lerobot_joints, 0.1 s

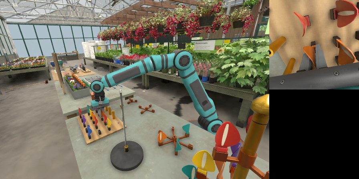R joints 48 25 83 1 70 63, 623 -621 50, 5 -2 -100, 93 -36 5, 9. Base. Camera 1072 18 509, -75 -56 -35, -58 81 -5
{"j1.pos": 48.2, "j2.pos": 24.6, "j3.pos": 83.1, "j4.pos": 1.4, "j5.pos": 69.6, "j6.pos": 62.5, "grip.pos": 8, "forward.pos": 0.0, "left.pos": 0.0, "turn_left.pos": 0.0}

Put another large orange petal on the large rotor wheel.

{"j1.pos": 48.3, "j2.pos": 24.5, "j3.pos": 82.7, "j4.pos": 1.4, "j5.pos": 70.1, "j6.pos": 62.5, "grip.pos": 0, "forward.pos": 0.0, "left.pos": 0.0, "turn_left.pos": 0.0}
